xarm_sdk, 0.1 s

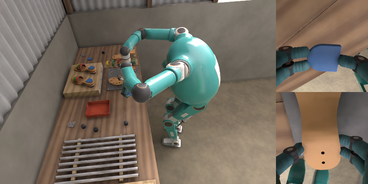R 440 43 87, -9 -5 -99, 33 -94 1, 53, tips 0 -37 145, 12 32 146, -12 35 146. L 375 272 110, -2 0 -100, -34 -94 1, 41, tips 0 32 130, 12 -26 130, -12 -26 130. Base. Camera 74 1050 956, 21 -68 -71, -97 -25 -4
right.set_servo_cartesian([440.2, 43.3, 86.6, 179.3, 6.0, 19.4])
right.set_gripper_position(359)
right.move_thumb(0.0, -36.6, 144.8)
right.move_index(11.5, 32.2, 146.3)
right.move_middle(-11.5, 35.3, 146.2)
left.set_servo_cartesian([375.0, 271.7, 109.8, 179.6, 1.2, -20.1])
left.set_gripper_position(273)
left.move_thumb(0.0, 32.0, 129.9)
left.move_index(11.5, -25.6, 130.3)
left.move_middle(-11.5, -25.7, 130.4)
base.move(0.0, 0.0, 0.0)

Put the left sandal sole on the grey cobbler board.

right.set_servo_cartesian([440.3, 43.3, 80.6, 179.6, 5.6, 19.5])
right.set_gripper_position(259)
right.move_thumb(0.0, -2.2, 132.9)
right.move_index(11.5, 5.1, 138.2)
right.move_middle(-11.5, 6.2, 138.3)
left.set_servo_cartesian([375.0, 271.7, 109.9, 179.6, 1.2, -20.0])
left.set_gripper_position(172)
left.move_thumb(0.0, 23.8, 126.7)
left.move_index(11.5, -18.1, 127.5)
left.move_middle(-11.5, -18.2, 127.6)
base.move(0.0, 0.1, 0.0)
